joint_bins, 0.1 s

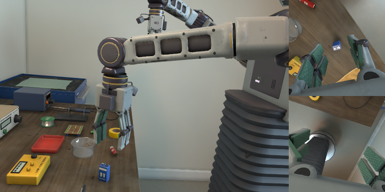R joints 124 40 -104 93 -64 97 -129, 562 -166 339, 0 0 -100, 0 -100 0, 112. L joints 106 37 -118 67 -70 78 -90, 706 304 119, -1 -1 -100, -91 42 0, 57. Torso joints 281. Camera 695 908 389, -11 -97 -23, -99 8 10

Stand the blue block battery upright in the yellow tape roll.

128 128 128 128 128 128 128 255 127 127 128 127 127 127 127 132 128
